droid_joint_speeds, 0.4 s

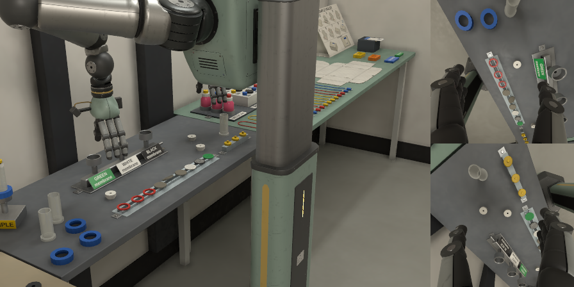R joints 112 70 -129 132 -71 -7 -5, 362 -330 204, 0 1 -100, -90 43 0, 126, tips 0 -75 145, 23 74 147, 0 74 147, -23 74 147. L joints 108 52 -126 140 -68 -8 -32, 335 236 207, -1 0 -100, 90 -43 -1, 126, tips 0 76 145, 23 -74 147, 0 -74 147, -23 -74 147. Torso joints 797. Base. Camera -738 1305 806, 51 -77 -38, -84 -55 -1

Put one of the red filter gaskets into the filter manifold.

[-0.56, 0.47, 0.20, -0.02, 0.10, -0.39, -1.19, 0.00, 0.000, 0.000, 0.000, 0.000, 0.000, 0.000, 0.000, 0.000, 0.000, 0.000, 0.000, 0.000, -0.48, 0.06, 0.01, 0.07, 0.03, -0.50, 0.71, 0.00, 0.000, 0.000, 0.000, 0.000, 0.000, 0.000, 0.000, 0.000, 0.000, 0.000, 0.000, 0.000, 0.000, 0.000, 0.000, 0.000]
